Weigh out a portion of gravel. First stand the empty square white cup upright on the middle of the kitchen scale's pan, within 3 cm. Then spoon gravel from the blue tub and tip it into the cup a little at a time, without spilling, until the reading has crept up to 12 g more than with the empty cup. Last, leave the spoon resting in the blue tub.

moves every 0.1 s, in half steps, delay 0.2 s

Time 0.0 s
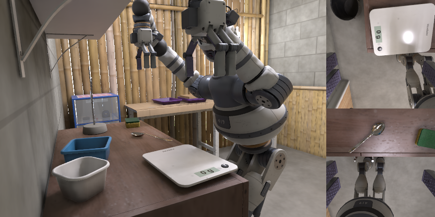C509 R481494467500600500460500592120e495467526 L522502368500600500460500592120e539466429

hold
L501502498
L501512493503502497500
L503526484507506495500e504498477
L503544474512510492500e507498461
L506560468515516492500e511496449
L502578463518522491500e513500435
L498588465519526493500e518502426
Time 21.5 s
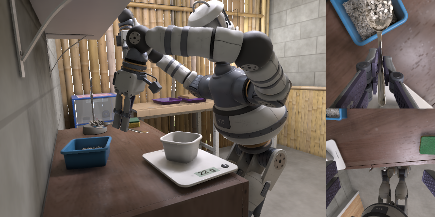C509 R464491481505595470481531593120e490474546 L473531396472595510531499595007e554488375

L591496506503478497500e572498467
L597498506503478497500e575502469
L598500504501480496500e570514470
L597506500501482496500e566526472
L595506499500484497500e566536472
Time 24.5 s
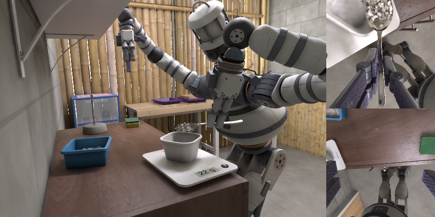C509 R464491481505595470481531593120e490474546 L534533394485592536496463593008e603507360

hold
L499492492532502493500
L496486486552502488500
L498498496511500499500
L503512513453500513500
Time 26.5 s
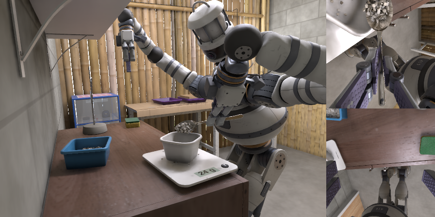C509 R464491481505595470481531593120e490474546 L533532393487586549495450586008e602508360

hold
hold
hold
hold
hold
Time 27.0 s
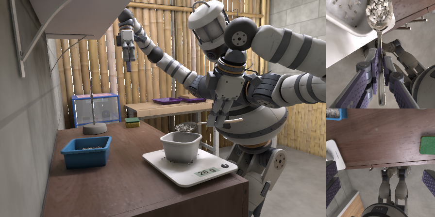C509 R464491481505595470481531593120e490474546 L533532394486588545496454589008e603508360

L497492487547500487500
L495484478581500479500
L497494487536500491500
L501506511464500509500
L505506519449500514500
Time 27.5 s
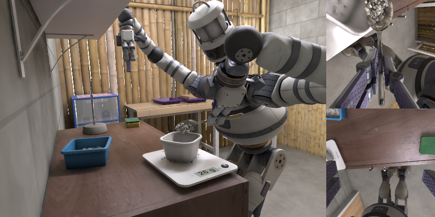C509 R464491480505595470481531593120e490474546 L533531391493571570491429570008e601509359

hold
hold
L500500497501500498500
hold
hold
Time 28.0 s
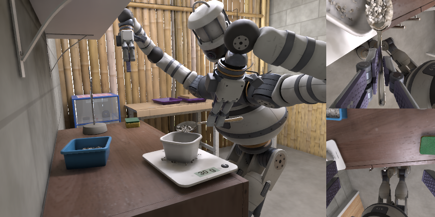C509 R464491480505595470481531593120e490474546 L533532393488584553495446584008e603508360

L497492487543500489500
L495486478575498482500
L496494489532498493500
L501506511463498510500
L505504519449500514500
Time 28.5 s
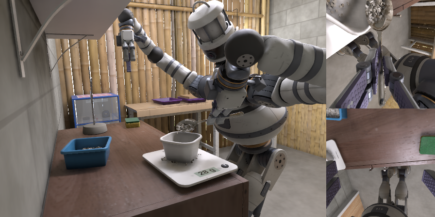C509 R464491480505595470481531593120e490474546 L533530390494566574490425566008e601509359

hold
L500502497497500500500
hold
hold
hold
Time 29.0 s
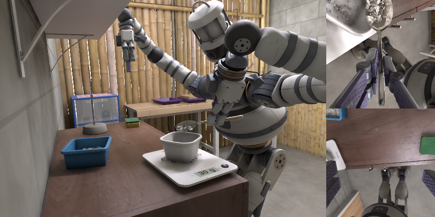C509 R464491481505595470481531593120e490474546 L533531393489581557493442581008e603508360

L496494486546502489500
L495488475575502482500e475522492
L496496486531500495500
L503506513460498511500
L505504522447500513500
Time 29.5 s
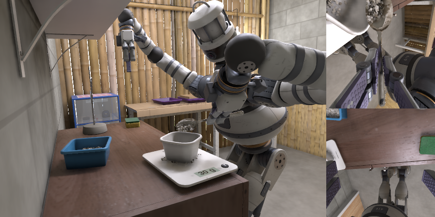C509 R464491480505595470481531593120e490474546 L533530390494566575490425565008e600511359

hold
L498502496499500502500
hold
hold
L498494487544500488500
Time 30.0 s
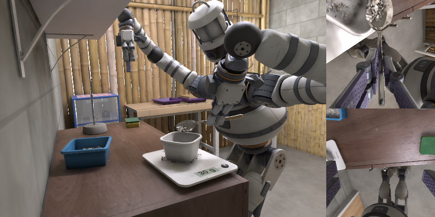C509 R464491481505595470481531593120e490474546 L533531392490578562493438578008e602509359

L495490475575500482500
L496498486532500493500
L503506513463500510500
L505502522449500514500
L502500507476498506500
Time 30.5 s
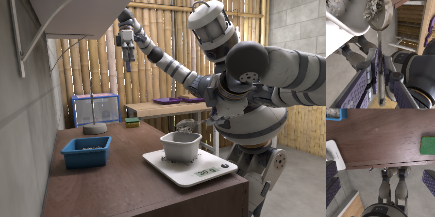C509 R464491480505595470481531593120e490474546 L533530391494568573491426567008e601510359

hold
hold
hold
hold
L496496486542502491500
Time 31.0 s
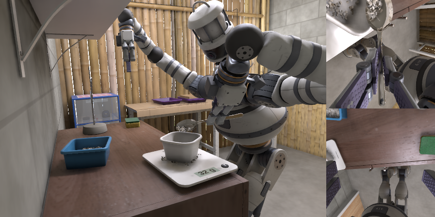C509 R464491481505595470481531593120e490474546 L533530392491575566492433574007e602509359

L494492476571502484500
L496500489526500493500
L503506513460500511500
L506502521450500513500
L502500507476500506500
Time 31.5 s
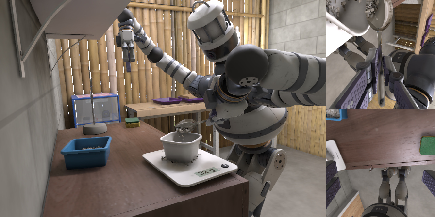C509 R464491480505595470481531593120e490474546 L533530390494565576490424564007e600510359

hold
hold
hold
hold
hold
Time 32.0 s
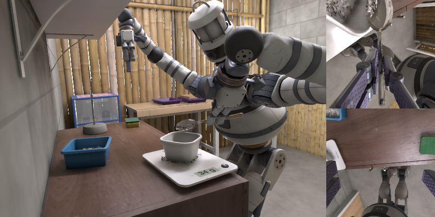C509 R464491481505595470481531593120e490474546 L533530391492572569492431572007e601509359

hold
hold
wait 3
L500500503493498502500
L502500504483498504500
L502498507468500507500
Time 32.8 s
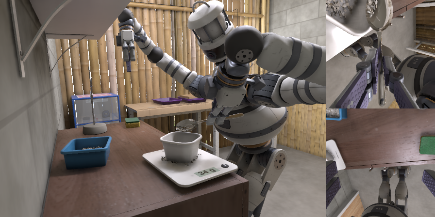C509 R464491481505595470481531593120e490474546 L533530391492572569492431572007e601509359

L501498508457500511500
L499500510447502513500
L494500508447504513500
L475502505454510511500
L450502500465516510500
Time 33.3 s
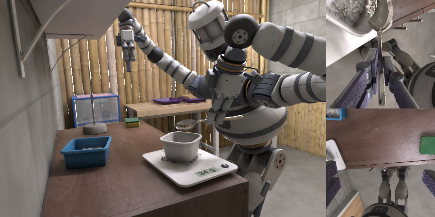C509 R464491481505595470481531593120e490474546 L533530393484592536497464593007e602505360

L423504492478524505500e425470502
L402504489485532503500
L388506490486536501500
L384506489483536504500
L384506489481536505500
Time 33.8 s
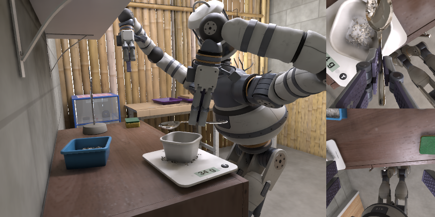C509 R464491480505595470481531593120e490474546 L513531392487597519521484596007e581497362

L383506490476536506500e394482542
L384508492472534508500e400488547
L383508493470536511500e405490554
L385506494467536514500e415490557
L386508496464536514500e423496561
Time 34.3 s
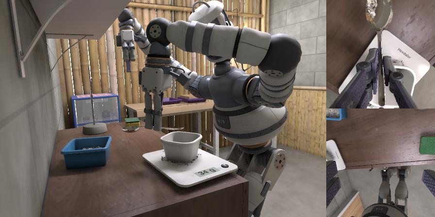C509 R464491481505595470481531593120e490474546 L487533390488599505547501588007e555492373

L386506498462536517500e431500560
L396512499462532515500
L414516503465526507500
L433520509469520497500
L456526512474510491500
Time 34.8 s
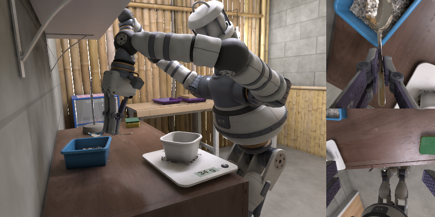C509 R464491481505595470481531593120e490474546 L459535389477595480569531565007e536492390

L473530514481504489500
L485530511489502491500
L492528506494500495500
L496520502
L499514502
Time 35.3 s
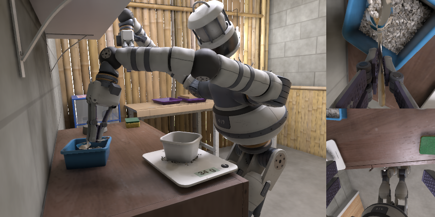C509 R464491481505595470481531593120e490474546 L450542392482592466576535554007e527496403

hold
L500504500
hold
hold
hold
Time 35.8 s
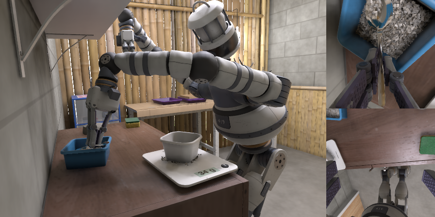C509 R464491481505595470481531593120e490474546 L450544392482592465576535555008e527497403

L500502500498500499512
hold
hold
hold
hold
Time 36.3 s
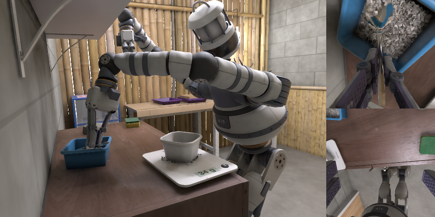C509 R464491481505595470481531593120e490474546 L450544393483592465576535554020e527497403

hold
hold
hold
L502488501500500500540
L503474503502500501540
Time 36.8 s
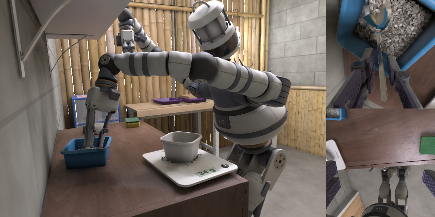C509 R464491481505595470481531593120e490474546 L450544393483592465576535554020e526497403

L506456505502500501540
L512444507502500501540
L529442512500500500540e520466485
L547446513500500500531e532466465
L565454516e544464451
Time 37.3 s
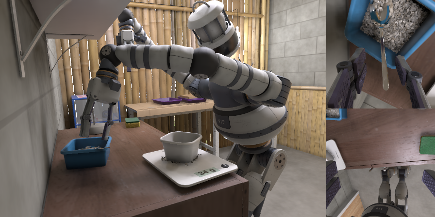C509 R464491481505595470481531593120e490474546 L453533394482592465576536555075e529491403

L575454516e552460450
L580458517e553462456
L578460516e547470463
L562470513
L542480509
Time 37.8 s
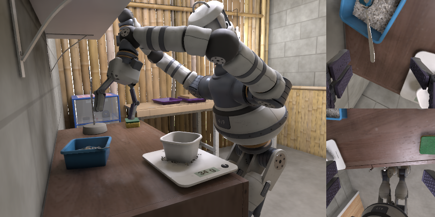C509 R464491481505595470481531593120e490474546 L471522398481592465576537554090e542482391

L522490505
hold
hold
hold
hold
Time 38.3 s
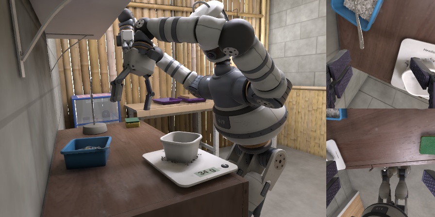C509 R464491481505595470481531593120e490474546 L477519400482592465576536554090e545480389

hold
hold
hold
hold
hold
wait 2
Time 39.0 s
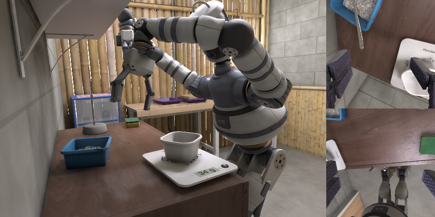C509 R464491481505595470481531593120e490474546 L477519400482592465576535555090e545480389

hold
hold
hold
hold
hold
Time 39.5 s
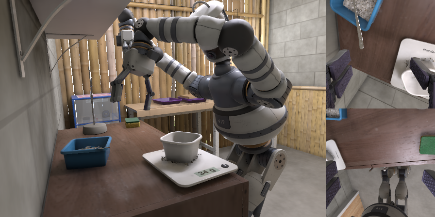C509 R464491481505595470481531593120e490474546 L477519400482592465576535554090e545480389

hold
hold
hold
hold
hold
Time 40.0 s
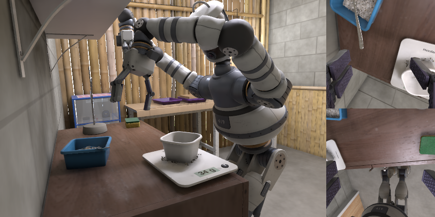C509 R464491481505595470481531593120e490474546 L477519400482592465576535554090e545480389

done
